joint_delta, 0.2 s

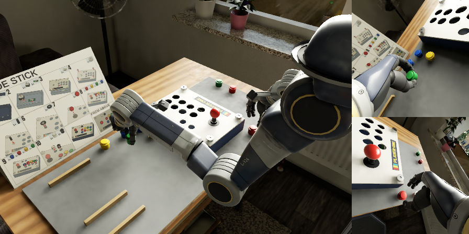R joints 16 -23 -39 121 -43 -79 50, 305 -154 76, 0 0 -100, 83 -55 0, 45, tips 14 17 124, 23 77 126, 6 77 125, -10 40 66, -22 39 60. L joints 8 26 2 75 22 -73 -39, 546 207 69, -1 0 -100, -88 47 0, 23, tips 15 -29 124, 23 -66 125, 6 -67 125, -10 -42 56, -22 -42 51. Torso joints 684. Base. Camera -35 630 715, 53 -58 -62, -73 -68 2

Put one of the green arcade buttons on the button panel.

R500500500500500500500499t500500500i500500500m500500500r500500500l500500500 L458504482515476503564485t501491498i500504499m500504498r500500500l501500500 B500500500
